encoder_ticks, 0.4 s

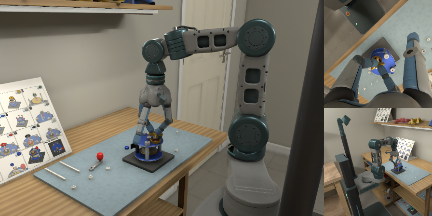R joints 63 -81 -5 113 1 72 12, 417 -58 132, 0 0 -100, 100 10 0, 6, tips 0 -13 155, 106 0 152, 0 12 155, -103 0 153. Torso joints 521. Base. Camera -105 641 507, 55 -77 -32, -81 -58 2
2765,1125,1990,3333,2057,2868,2182,6,0,-13,155,106,0,152,0,12,155,-103,0,153,521,0,0,2048

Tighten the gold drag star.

2725,1178,1977,3349,2053,2868,2779,0,0,-10,153,109,0,150,0,6,152,-97,0,156,521,0,0,2048
